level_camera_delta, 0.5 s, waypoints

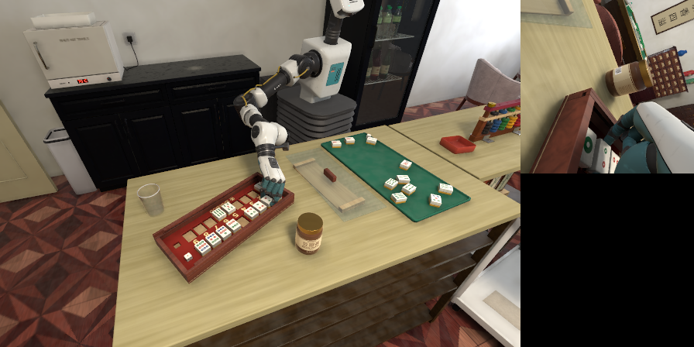R 11 579 638, -31 88 -35, 57 -12 -81, 22, tips 15 21 124, 15 71 126, 7 45 63, -10 42 56, -22 42 51. Base. Camera 611, -2 60 80, 100 3 0

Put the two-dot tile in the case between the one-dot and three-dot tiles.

R499492500500500500507t500495500i500505500m500499501r500500500l501499501 B500500500
